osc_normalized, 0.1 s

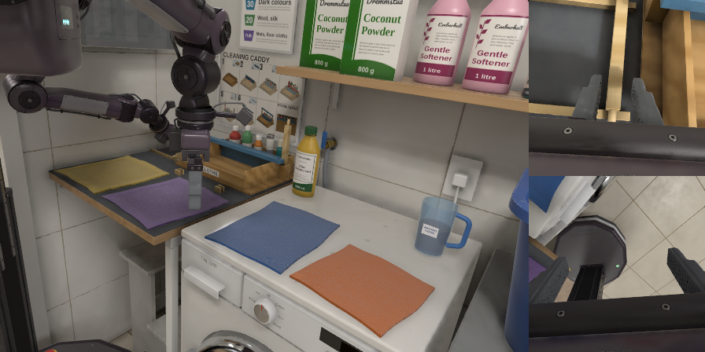R 383 -223 1045, 0 0 -100, 0 -100 0, 110. L 347 530 906, 54 46 -71, 65 -76 1, 33. Base. Camera 367 -879 1321, 21 91 -35, 98 -19 8

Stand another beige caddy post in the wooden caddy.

[0.004, 0.002, -0.001, 0.000, 0.000, 0.000, -1.00, 0.030, 0.027, -0.052, -0.002, 0.001, -0.006, 0.40, 0.000, 0.000, 0.000]
